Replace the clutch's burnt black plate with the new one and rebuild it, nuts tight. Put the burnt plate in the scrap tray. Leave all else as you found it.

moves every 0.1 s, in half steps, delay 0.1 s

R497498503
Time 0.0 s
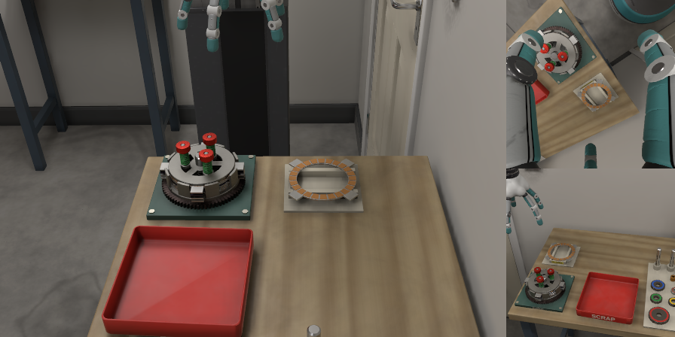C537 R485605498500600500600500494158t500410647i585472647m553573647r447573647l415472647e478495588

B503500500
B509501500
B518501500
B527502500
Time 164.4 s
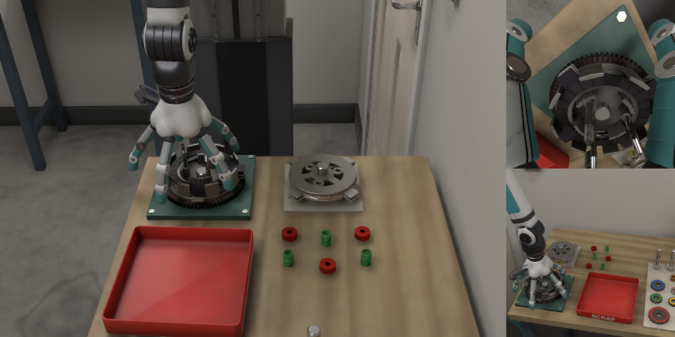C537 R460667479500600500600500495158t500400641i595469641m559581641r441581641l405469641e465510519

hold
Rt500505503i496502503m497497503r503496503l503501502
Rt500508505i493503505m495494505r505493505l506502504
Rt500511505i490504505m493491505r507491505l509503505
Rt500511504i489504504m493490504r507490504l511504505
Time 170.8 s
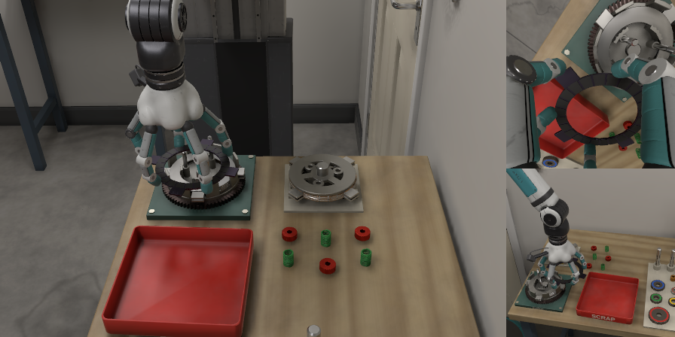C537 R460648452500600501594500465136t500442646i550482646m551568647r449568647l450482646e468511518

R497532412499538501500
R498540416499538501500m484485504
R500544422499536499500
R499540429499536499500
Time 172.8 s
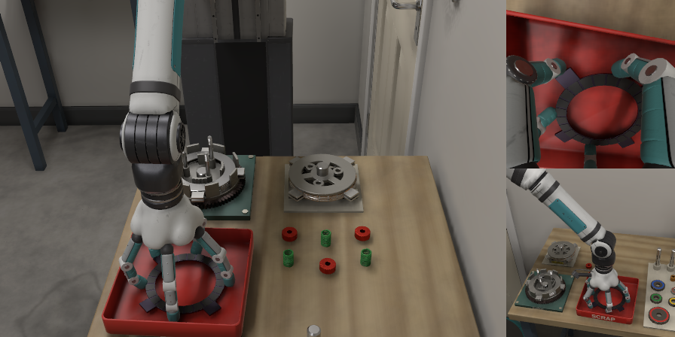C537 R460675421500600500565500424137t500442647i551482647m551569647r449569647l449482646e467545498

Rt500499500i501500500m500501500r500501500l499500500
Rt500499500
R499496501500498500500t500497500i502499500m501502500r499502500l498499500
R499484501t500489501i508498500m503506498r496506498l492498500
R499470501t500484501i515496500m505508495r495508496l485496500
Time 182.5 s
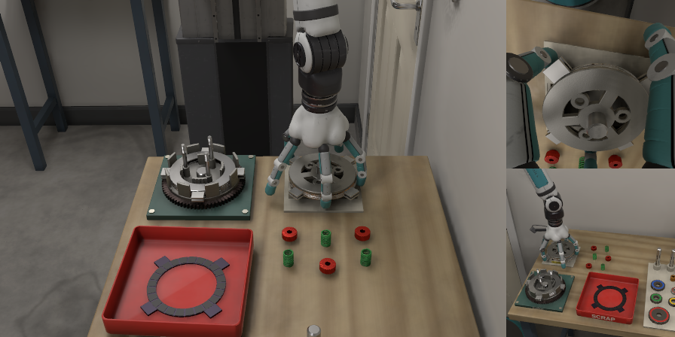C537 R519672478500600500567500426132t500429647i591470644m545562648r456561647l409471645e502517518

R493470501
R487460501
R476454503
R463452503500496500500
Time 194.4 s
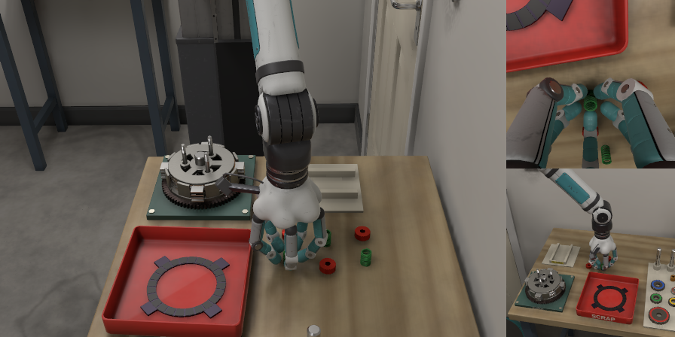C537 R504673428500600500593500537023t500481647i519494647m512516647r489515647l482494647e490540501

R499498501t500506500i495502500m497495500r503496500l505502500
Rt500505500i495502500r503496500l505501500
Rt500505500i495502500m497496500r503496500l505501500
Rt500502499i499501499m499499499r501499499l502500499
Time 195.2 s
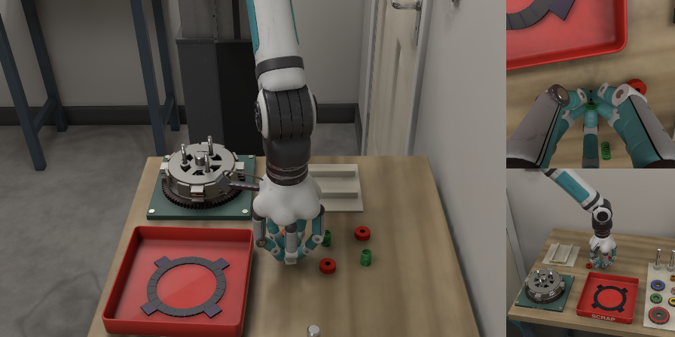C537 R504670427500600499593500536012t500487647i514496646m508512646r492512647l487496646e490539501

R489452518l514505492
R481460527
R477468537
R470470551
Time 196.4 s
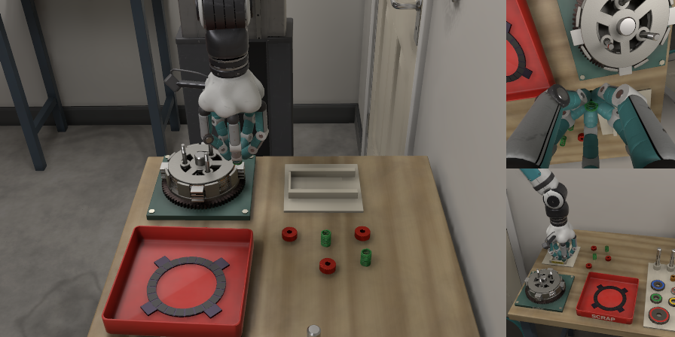C537 R481645467500600500593500536012t500487646i513496646m508512646r492511646l487496646e478501528

R456492574
R465496557
R475498541
R481500530
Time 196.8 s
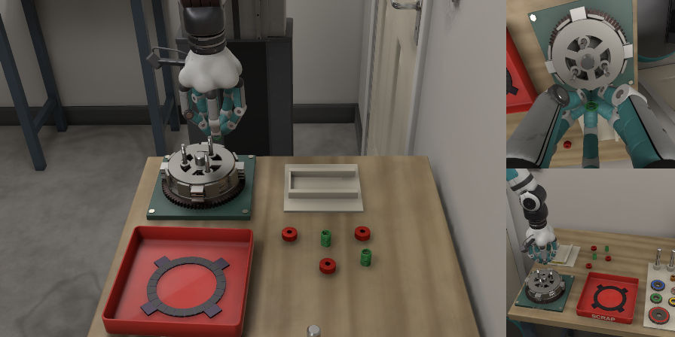C537 R474644479500600500593500536012t500487646i513496646m508512646r492511646l487496646e475497534

R483502526
R484504525500502500500
R487506522
R492504512
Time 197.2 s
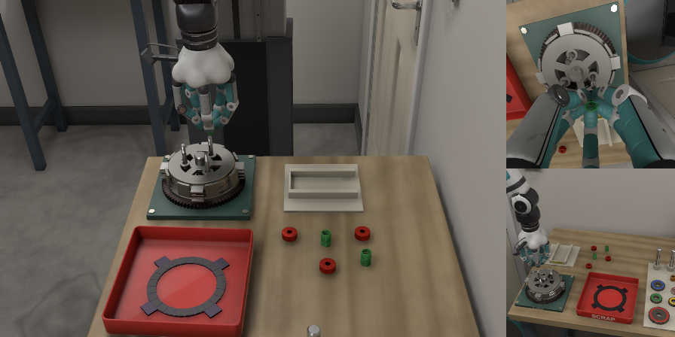C537 R471646484500600500593500536012t500487646i513496646m508512646r492511646l487496646e473495537

hold
Ri486504492m492486491l513505492
hold
R498500504
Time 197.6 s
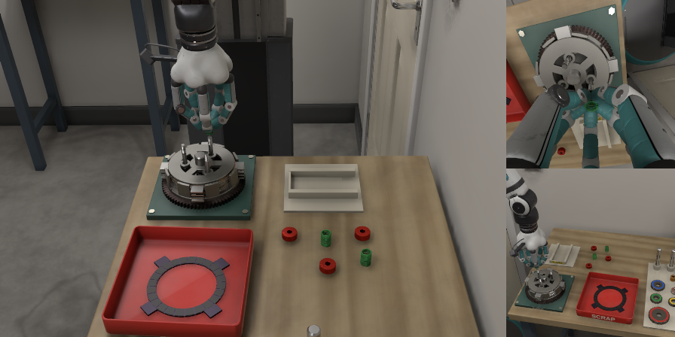C537 R470646485500600500593500536012t500487646i513496646m509512646r492512646l487496646e473495536

R497506503
R497516503
R499522501
R499524501
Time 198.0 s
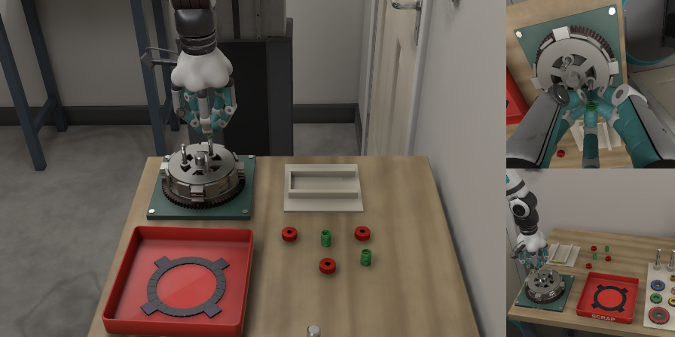C537 R470649485500600500593500536012t500487646i513496646m509512646r492512646l487496646e473497534

R499530501
R497534503
R499528501
R499520501t500508496i489504494m493490493r507490493l510504494
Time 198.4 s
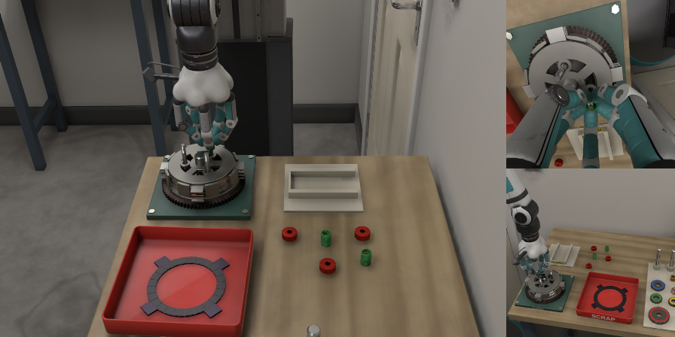C537 R470656485500600500593500536012t500487646i513496646m509512646r492512646l487496646e472501528

R500510503t500503499i496501498m498496498r503497498l503501498
R499502501500498500500t500499500i501500500m501500500r500501500l499500500
Rm500501500
Rm500501500r499500500
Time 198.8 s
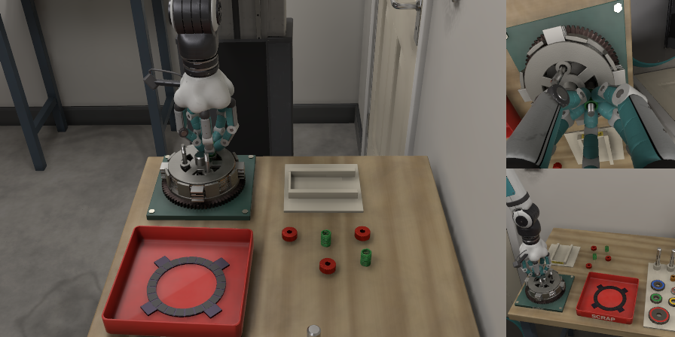C537 R470658485500600500593500536015t500485647i515495647m510513647r491513647l486496647e472502527

Rt500499499i501500499m500501499r499500499l499500499
Rt500497499i503499499m502502499r498502499l497499499
Rt500494500i505498500m503504500r497504500l495498500
Rt500495500m503503500
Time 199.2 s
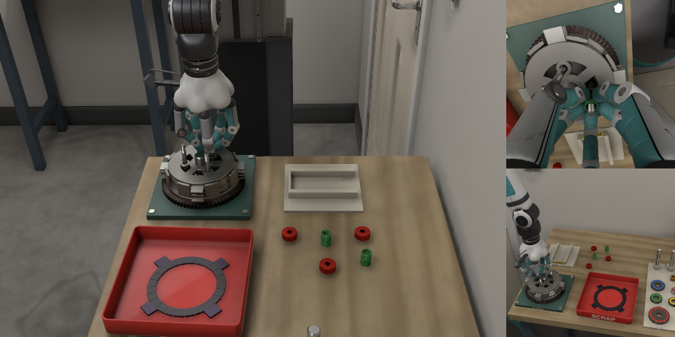C537 R470658485500600500593500536020t500482646i517495646m511515646r490514646l484495646e472502527

Ri502499501m501501501r499502501
Rt500499500l499499500
R497496503500498500500t500498500i502500500m501501500r499501500l498499500
R497482503t500497500i503499500m502503500r498503500l496498500
R500466503500498500500t500497500
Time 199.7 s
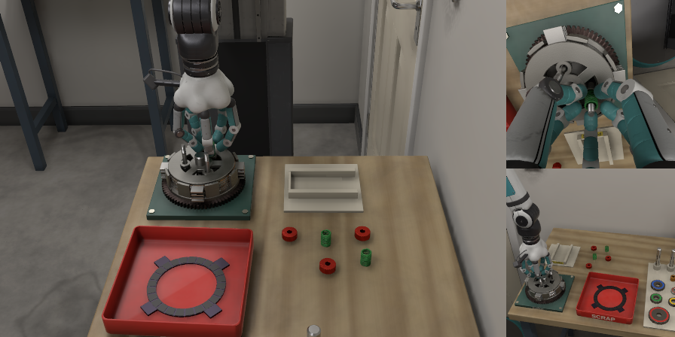C537 R470657485500600500593500537026t500479646i520494647m512517647r488517647l480494646e472501528

R504458499500494500500r498502500
R509458492500492500500l499500500
R519470483500490500500
R528486475500488500500
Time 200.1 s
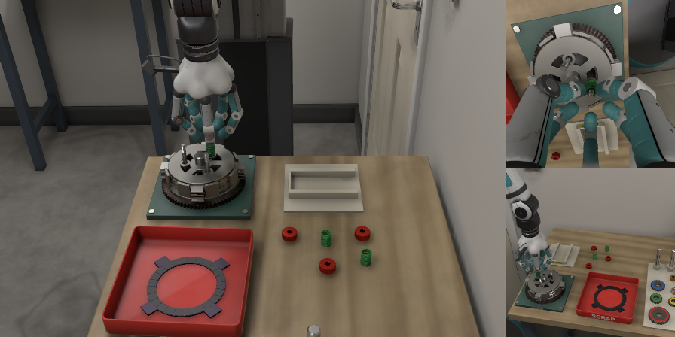C537 R471650484500600500591500541032t500476646i522493647m514519647r486519647l477492646e473498533

R536494468500486500500
R541498461499486499500
R553504451499486499500
R563510444500486500500
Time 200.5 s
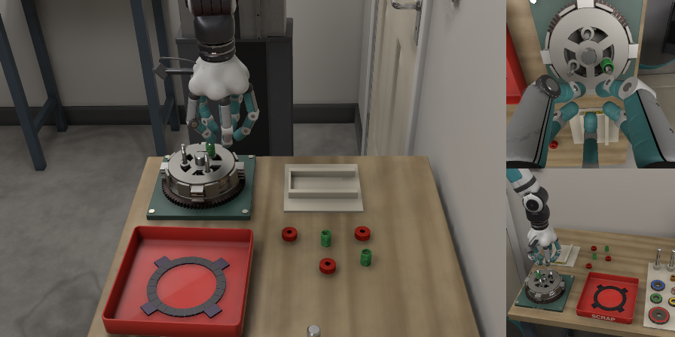C537 R481648475500600500586500551032t500476646i523493647m514519647r486519647l477493646e479500529

R567518440500486500500
R567524440499486499500
R566526439499486499500
R566528439499486499500
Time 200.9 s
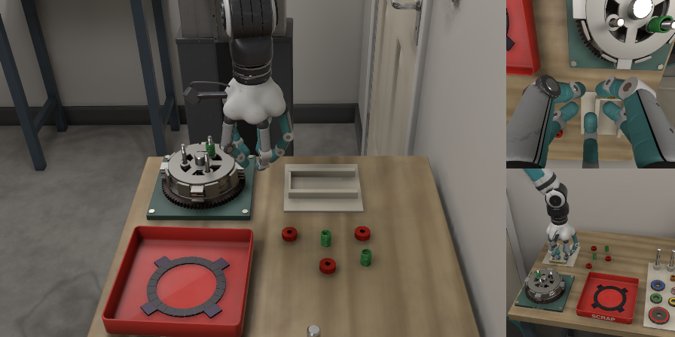C537 R496653461500600500580500560032t500476646i523493647m514519647r486519647l477493646e487510520

R567528440499486499500
R567526440499488499500
R564526443499490499500
R557524447499492499500
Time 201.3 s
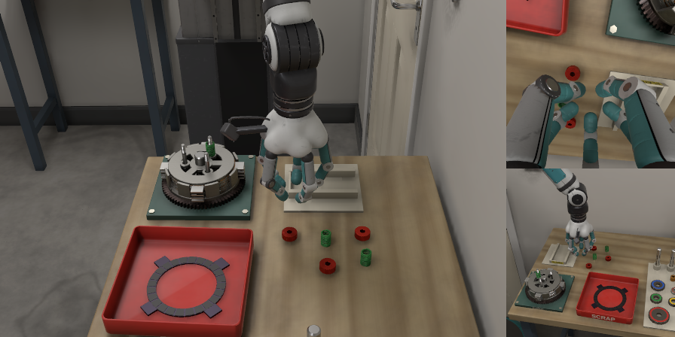C537 R509658449500600500574500567032t500476646i523493647m514519647r486519647l477493646e493519513

R542516460499494499500
R528510475499496499500
R512504489
R501500499
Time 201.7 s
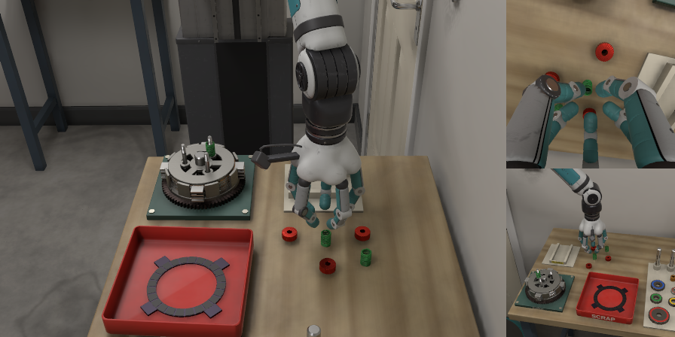C537 R520663439500600500571499571032t500476646i523493647m514519647r486519647l477493646e498529508

hold
hold
R499508501t500503500i497501500m498498500r502498500l503501500
R499520501t500503499i496501498m497496498r503496498l504501498
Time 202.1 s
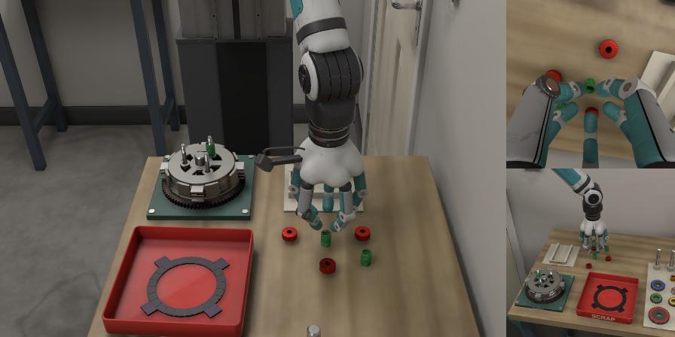C537 R520663438501600500571500571032t500476646i523493647m514519647r486519647l477493646e498529508

R497530503t500501500i499500500m499498500r501499500l501500500
R497532503t500501500i499500499m499498499r501499499l501500500
R499528501t500504498i494502497m496495497r504495497l505502498
R497520500499500501500t500500501i500500501m499499500r500500501l500500501
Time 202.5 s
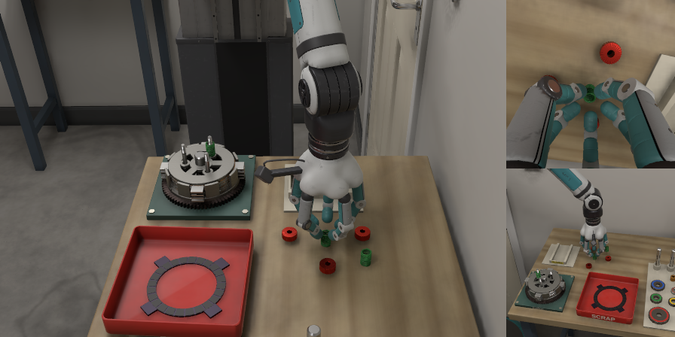C537 R520670439500600500571499571026t500479646i520493646m512517646r488517646l479493646e499534505

R497510503t500503501i498501501m498498501r501498501l502501501
R500500503500498500500t500502501i499500502m499499502r501499502l502501501
Rt500505500i497501501m498497501r502497501l504501501
R499498501t500505500i496502500m497496500r503496500l505501500
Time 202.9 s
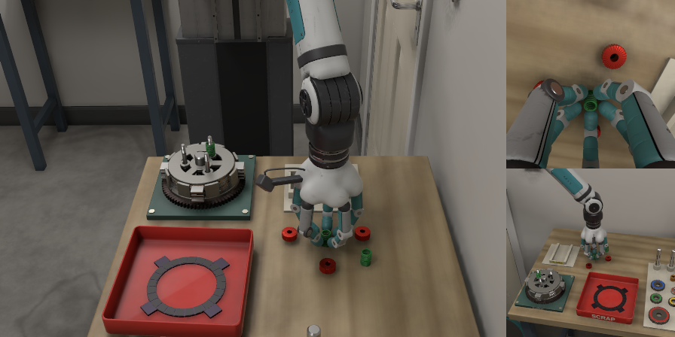C537 R520673438500600500570500571021t500481647i518494646m510515647r489515647l481494647e499535505

Rt500505500i495502500m497495500r503495500l505501500
Rt500505500i495502500m498497500r504495500l506502500
Rt500501499i499500499m499498499r501498499l502501499
Rt500505497i493502496m495493495r505494495l507502496
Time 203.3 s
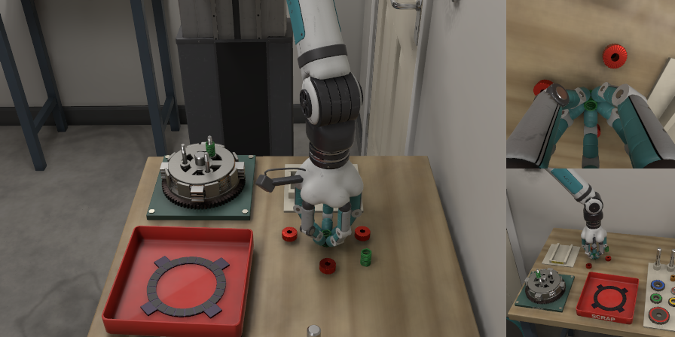C537 R520672438500600500570500571014t500485648i515496648m509512648r491512648l486495648e499535505

R497496503t500509494i488504492m491488491r508489491l512504492
R497480503t500512493i484505490m490486489r510486489l515505490
R497462503m490487490r509487491
R491454508i485505491r509488491
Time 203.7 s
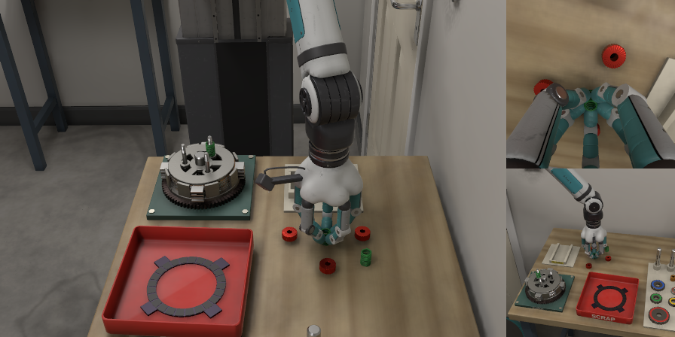C537 R520670438500600500570500571011t500486646i514496646m508511647r492511646l487496646e499532506

R484454512
R473462518m491487491
R462470526
R448470535
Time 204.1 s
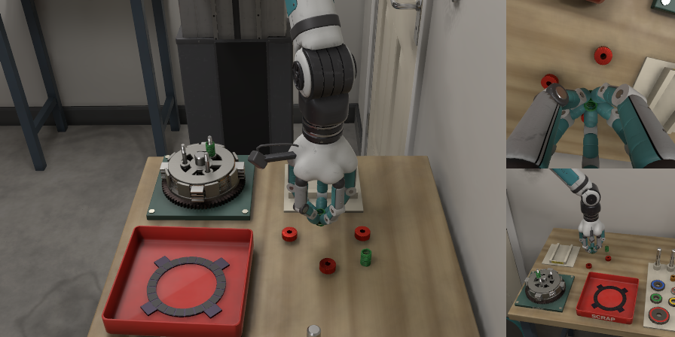C537 R516662441500600500570500571011t500486646i514496646m508511647r492511646l487496646e496526509

R438466542
R428464548
R420462552
R419460553
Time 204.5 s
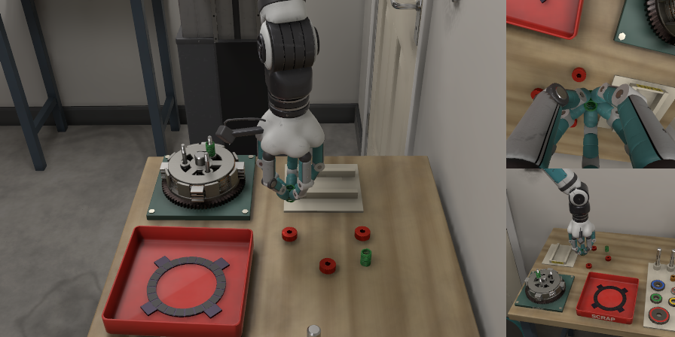C537 R501654451500600500570500571011t500486646i514496646m508511647r492511646l487496646e487512517

R419462553
R417464555
R422468553
R434478546
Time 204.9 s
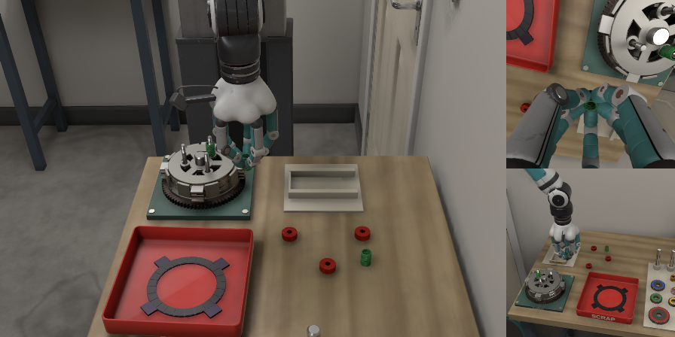C537 R483646463500600500570500571011t500486646i514496646m508511647r492511646l487496646e478502527

R447490536
R459498526
R469500519500502500500
R478504517
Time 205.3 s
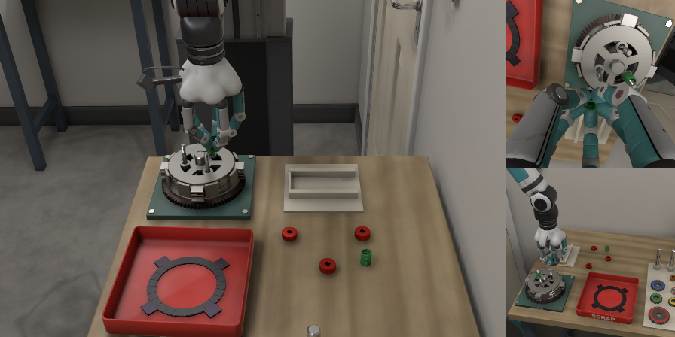C537 R474645469500600500570500571011t500486646i514496646m508511647r492511646l487496646e474500530

R481508514m491486491r508488492l513504492
R487506509
hold
hold
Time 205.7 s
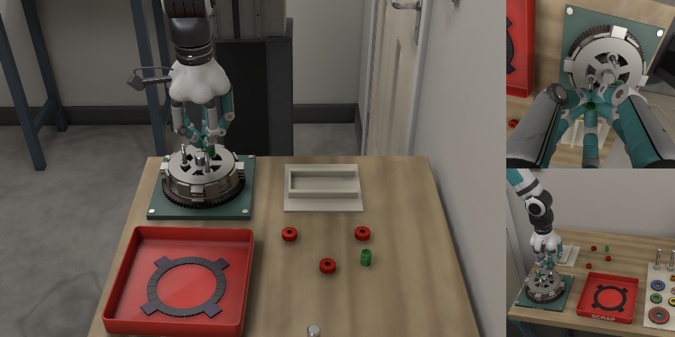C537 R470646472500600500571500571011t500486646i514496646m508511647r492511646l487496646e472500530

hold
R500506503
R499516501
R499522501
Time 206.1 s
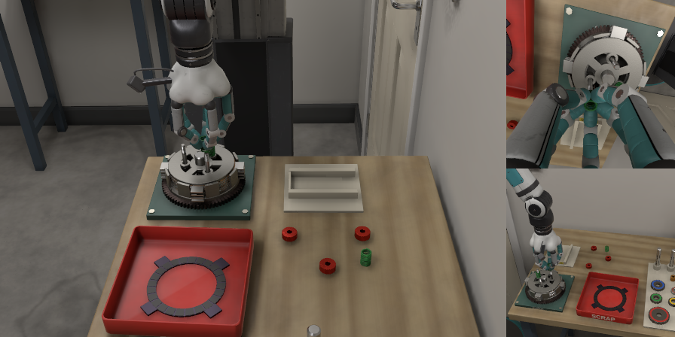C537 R470647472500600500571500571011t500486646i514496646m508511647r492511646l487495646e472500530

R499524501
R499530501
R499532501
R499528501
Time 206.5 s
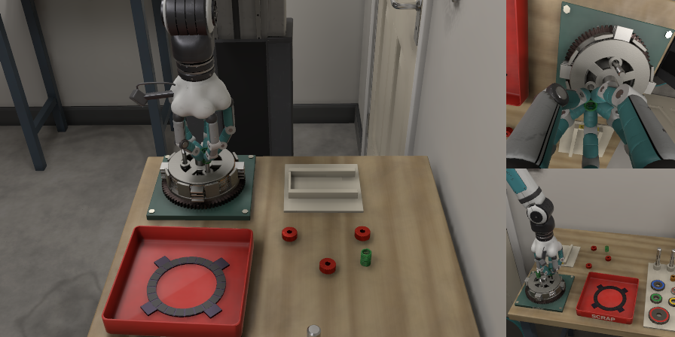C537 R470655472500600500571500571011t500486646i514496646m508511647r492511646l487495646e472505524

R499520501t500508495i489504493m493489493r507491494l510503494
R498510504t500503499i496501498m498496498r502497498l504501498
Rt500499500i501500500m500501500r500501500l499500500
R499498501500498500500
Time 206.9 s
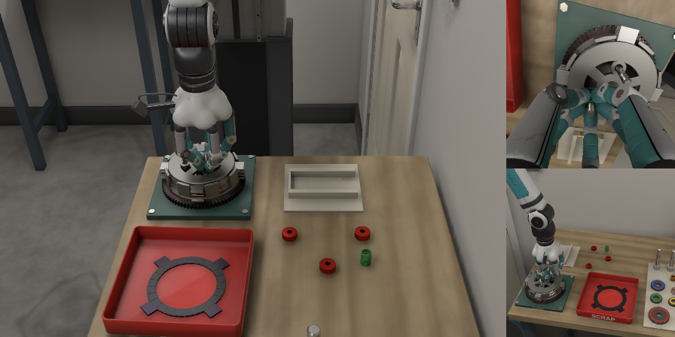C537 R470658472500600500571500571013t500485647i515495647m509512647r492512647l486495647e472506522

Rt500499500i501500500m500501500r500501500
Rm501500499r499500499l499500499
Rt500497499i503499499m502502499r498502499l497499499
Rt500495499i504499499m503503499r497503499l496498499
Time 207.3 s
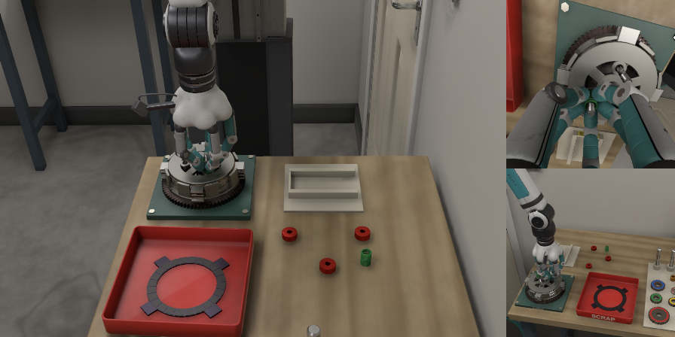C537 R470658472500600500570500571016t500484647i516495647m509513647r491513647l485495646e472506522

Rt500496500i503499500m502503500r498503500l497499500
Rt500498501
Rl499500501
R497496503t500498500i502499500m502503500r498503501l497499501
R497480503500502500500t500496500i504499500m503504500r497504501l495499501
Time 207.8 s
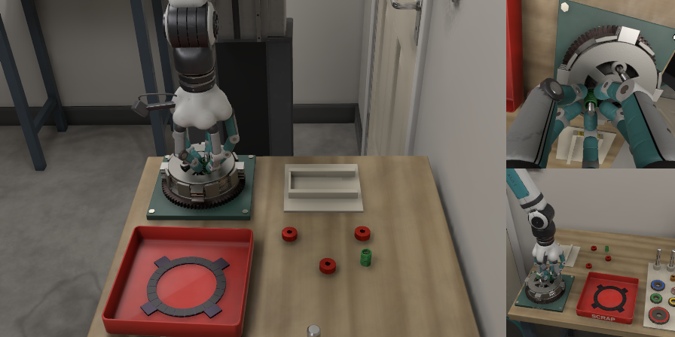C537 R470657472500600500570500571024t500479647i519494647m512516647r489516646l481494646e472506522

R500462503500504500500
R507454496500510500500t500498500
R516460491500516500500r499501500
R525474483500522500500
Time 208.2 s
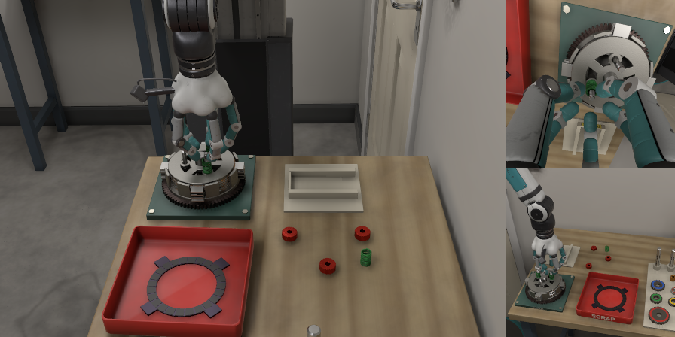C537 R472649471500600500575500566032t500476647i523493647m514519647r486519647l477493647e473502527

R537488475500526500500
R553500464500528500500
R569506452500530500500
R580514448500530500500
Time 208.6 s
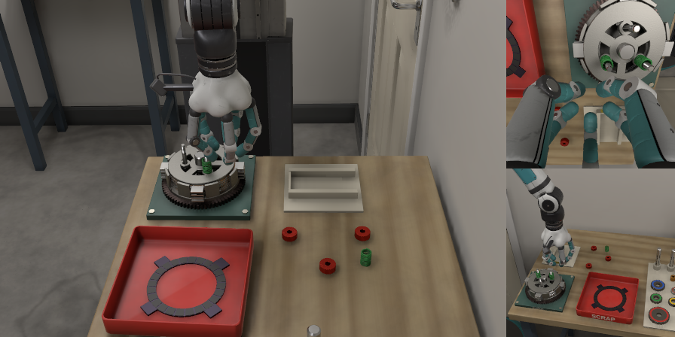C537 R483649462500600500588500548032t500476647i523493647m514519647r486519647l477493647e479505524

R583520445499528499500
R583522445499528499500
R583522445499530499500
R583522443499530499500
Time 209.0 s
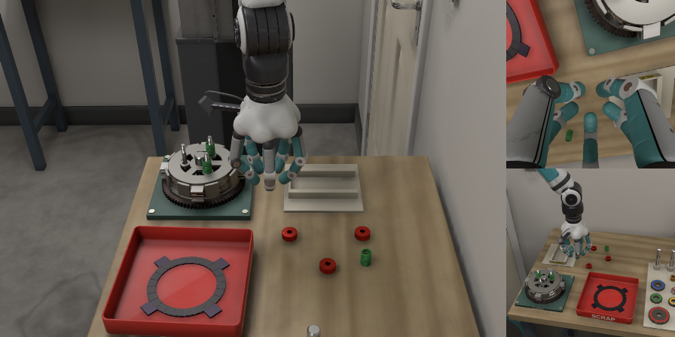C537 R500653451500600500595500530032t500476647i523493647m514519647r486519647l477493647e486512518

R583522443499528499500
R583522445499528499500
R583522445499528499500
R580522445499524499500
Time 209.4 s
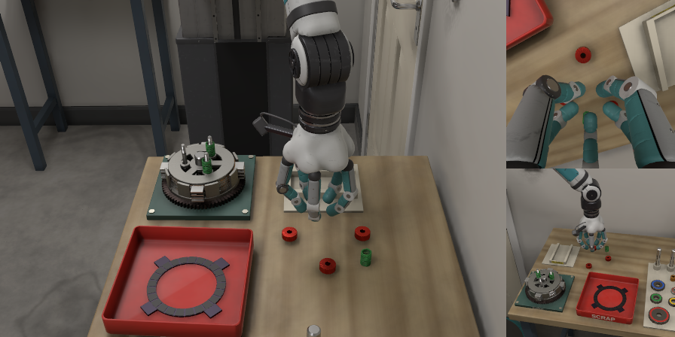C537 R518658438500600500600500508032t500476647i523493647m514519647r486519647l477493647e496524510

R574520451499518499500
R558514462499512499500
R537508475499508499500
R516502488
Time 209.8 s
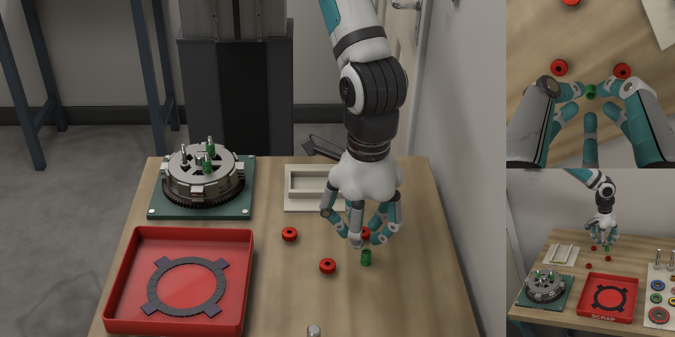C537 R534663427500600500600500495032t500476647i523493647m514519647r486519647l477493647e504540505

hold
R499498501
hold
Rt500502500i498500500m499499500r502498500l502501500
R497508503t500502499i498500499m499498499r502497499l503501499
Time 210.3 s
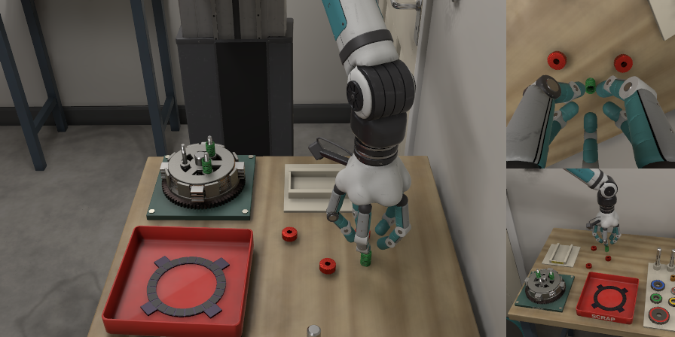C537 R535663426500600500600500495032t500476647i523493647m514519647r486519647l477493647e505541504

R497520503t500506498i493502497m495494497r505493497l508502497
R497530503t500502500i498501500m499498500r501499500l502500500
R497532503t500502499i497501499m498497499r503497498l504501498
R497528503t500499501i502499502m501502502r499502501l498499501
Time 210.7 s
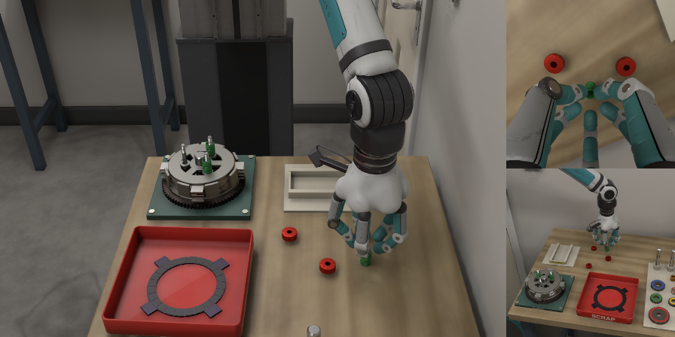C537 R534669427500600500600500495023t500480646i519494645m512516645r489515646l482494646e505545503

R499520501t500501500i499500500m499500500r501499500l501501500
R499510501t500504499i495502498m497496498r503495498l505502498
Rt500502501i498501501m499499501r500499501l501500501
Rt500503501i497501501m499498501r501498501l503501501
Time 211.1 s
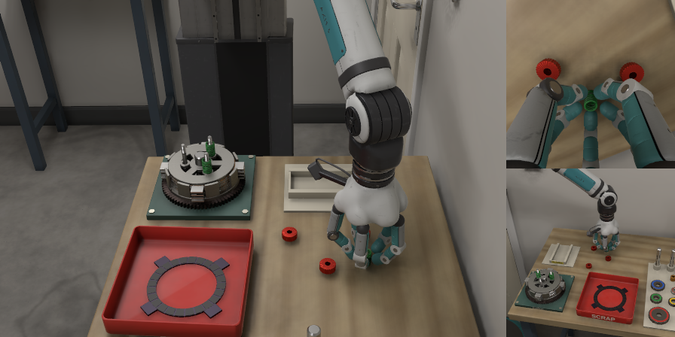C537 R534673426500600500600500495019t500482646i517495645m510515645r491513645l484495645e505548502

R497496503500498500500t500503501i498500502m499498502r501499502
Rt500505500i496501500m498496500r502497500l504501500
Rt500505500i495502500m497496500r503496500l505502500
Rt500501500m496495500r500499500
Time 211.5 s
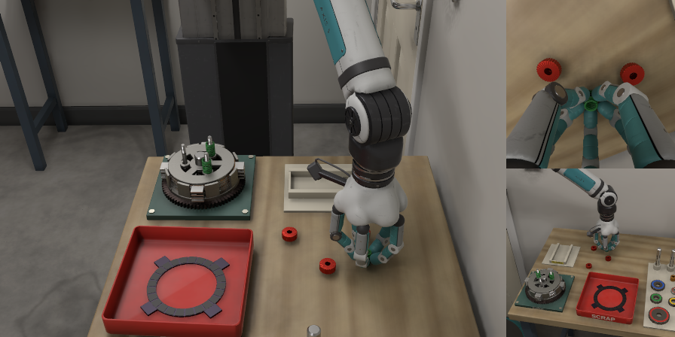C537 R534673426500600500600500496015t500485647i515495647m510513647r491512647l486495647e505548502

R500498503t500503498i496501498m497496498r503496498l503501498
R500496503t500507495i490503493m494491493r506491493l509503494
R499480501t500512493i485505490m491487489r510487490l514504490
R497462503i485505490l515505491
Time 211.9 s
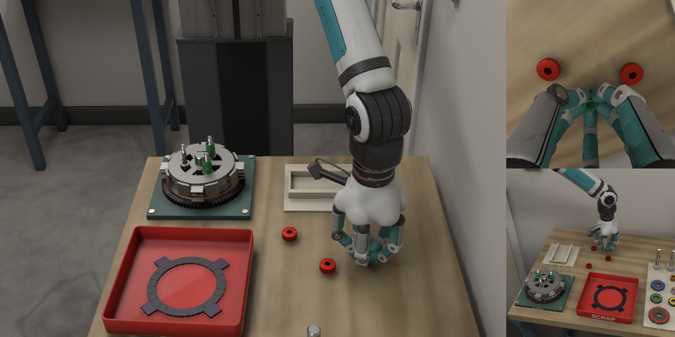C537 R535672427500600500600500496012t500486646i514495647m508512647r491511646l487496646e505546503

R491454508l514505491
R482456513l513505492
R472466520
R462474526
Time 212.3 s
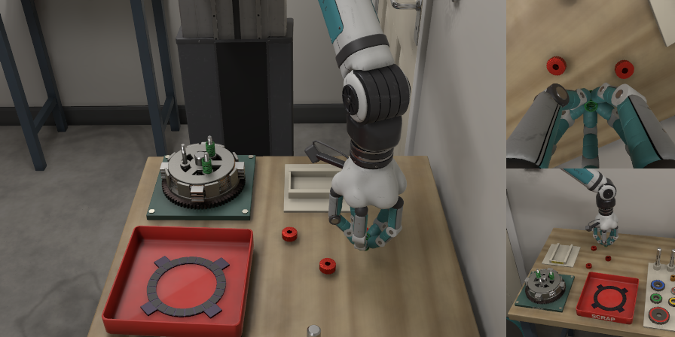C537 R532663428500600500600500496012t500487646i513496646m508512646r492511646l487496646e503537505

R448476535
R437476543
R426474552
R420470558
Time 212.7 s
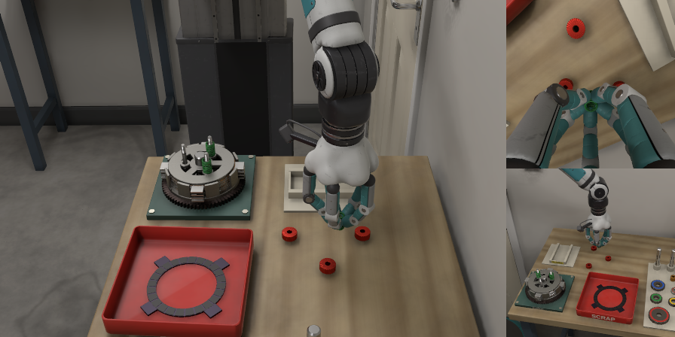C537 R520658436500600500600500496012t500487646i513496646m508512646r492511646l487496646e496525510

R417470557
R416470556501502501500
R417470557
R417470557
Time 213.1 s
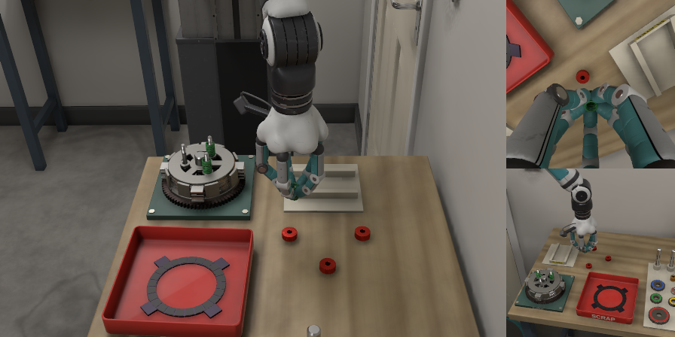C537 R504653447500600500600500495012t500487646i513496646m508512646r492511646l487496646e489515515

R417470557
R416470559
R416476559
R414482557
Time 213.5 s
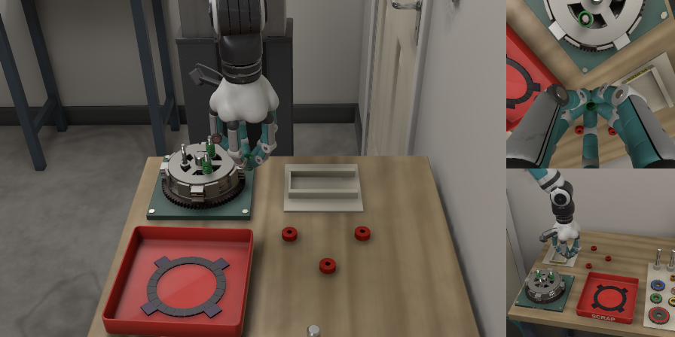C537 R486647460500600500600500495012t500487646i513496646m508512646r492511646l487496646e480505524

R419490556
R426496552
R442500540m493487491
R459500529
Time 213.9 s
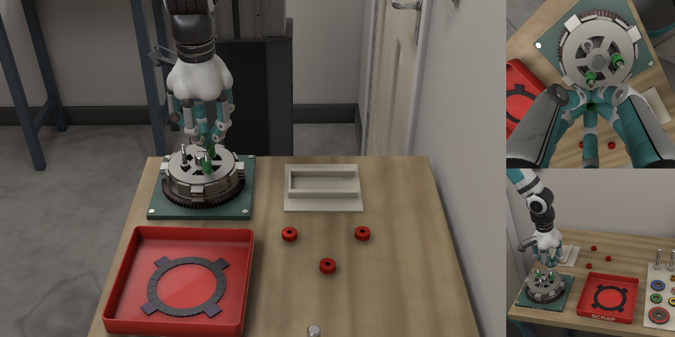C537 R467644473500600500600500495012t500487646i513496646m508512646r492511646l487496646e471498532

R469500519
R473502518
R478504517
R481506514
